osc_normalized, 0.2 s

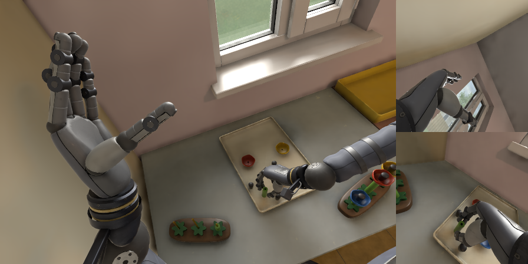R 402 -82 49, -2 29 -96, 100 7 0, 21, tips 15 28 124, 24 65 125, 7 64 126, -10 40 66, -21 39 59. L 401 171 682, 5 -80 60, -71 -45 -55, 96, tips 15 12 123, 21 -106 124, 4 -106 125, -13 -107 122, -28 -104 102. Camera 193 171 811, 59 -20 -78, -50 -85 -17

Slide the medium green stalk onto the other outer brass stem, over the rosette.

[-0.004, 0.001, -0.032, 0.000, 0.000, 0.000, 0.73, 0.001, 0.012, 0.000, 0.000, -0.020, 0.000, 0.000, -0.025, 0.001, 0.000, 0.000, 0.000, 0.000, 0.000, 0.000, 0.000, 0.000, 0.000, 0.000, 0.000, 0.000, -1.00, 0.000, 0.000, 0.000, 0.000, 0.000, 0.000, 0.000, 0.000, 0.000, 0.000, 0.000, 0.000, 0.000, 0.000, 0.000]
